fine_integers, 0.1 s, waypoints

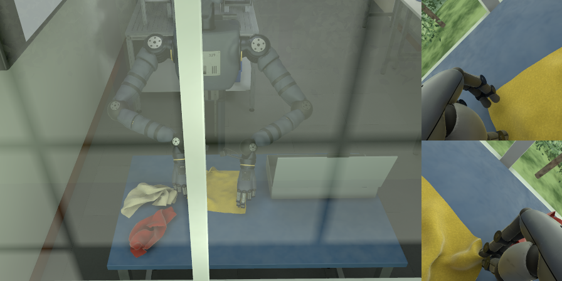R 562 -65 47, 0 0 -100, 99 15 0, 0, tips 14 41 124, 23 48 125, 6 45 123, -10 43 56, -22 42 51. L 571 160 26, 3 0 -100, -100 9 -3, 40, tips 15 -19 125, 25 -74 126, 7 -74 125, -10 -40 65, -22 -39 57. Base. Camera 1815 107 1272, -80 -4 -60, -4 100 -2
56201,-6537,4653,20462,23834,-18,0,1365,4071,12395,2296,4771,12485,573,4459,12304,-1004,4347,5577,-2183,4190,5090,57124,16001,2623,-21076,22998,-309,3961,1518,-1945,12469,2471,-7363,12571,714,-7449,12550,-971,-4009,6476,-2160,-3939,5710,0,0,0

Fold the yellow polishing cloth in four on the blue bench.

56303,-6564,4595,20512,23823,-10,0,1843,6856,11088,1930,3402,11895,447,3612,11739,-1042,4307,5567,-2130,4129,5185,58108,16047,3125,-21789,22554,-115,4582,1519,-1715,12458,2421,-7666,12505,615,-7731,12500,-977,-4043,6520,-2156,-3952,5883,-5,0,4
